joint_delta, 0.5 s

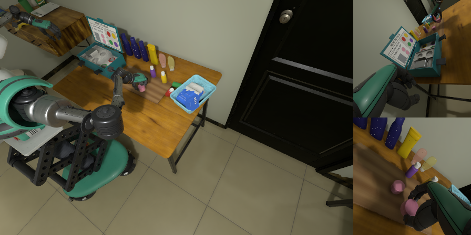R joints 84 80 -90 122 42 -57 67, 505 -307 776, 1 0 -100, 99 -15 1, 35, tips 15 21 124, 24 71 125, 6 72 125, -10 42 56, -22 42 51. L joints 81 77 -63 78 126 -72 -67, 544 410 901, 9 -15 -99, -49 85 -17, 22, tips 15 -29 125, 21 -65 125, 4 -65 126, -13 -66 122, -28 -68 109. Torso joints 169. Base. Camera 31 -874 1528, 42 30 -86, 47 -88 -7

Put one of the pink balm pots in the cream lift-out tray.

R569474519536576441451485t503523494i499487497m499490496r499501500l500500500 L497499499499501502498501t500500500i500500500m500500500r500500500l500500500 T502 B500500500
